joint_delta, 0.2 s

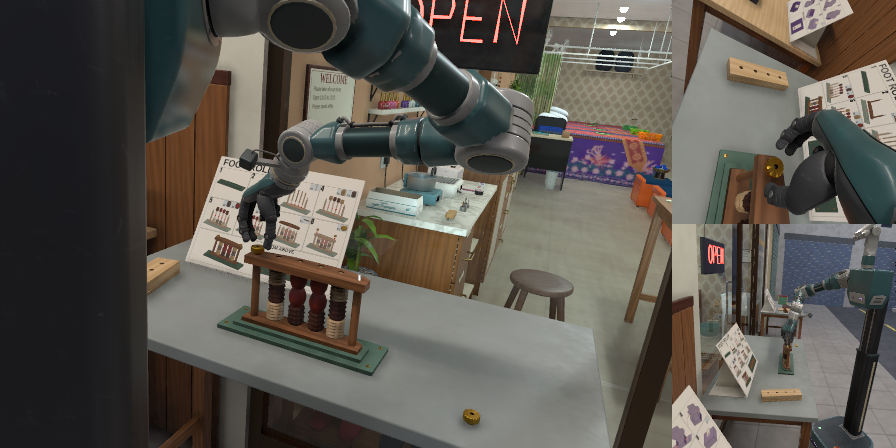R joints 51 54 -78 113 48 -48 24, 472 -93 190, -3 -2 -100, 74 67 -3, 42, tips 15 18 124, 24 75 125, 7 75 126, -10 40 66, -22 39 60. Torso joints 885. Base. Camera -457 -191 504, 96 -5 -28, -3 -100 9

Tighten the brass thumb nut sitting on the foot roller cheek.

R634506357445739603210501t500500500i500500500m500500500l500500499 B500500500
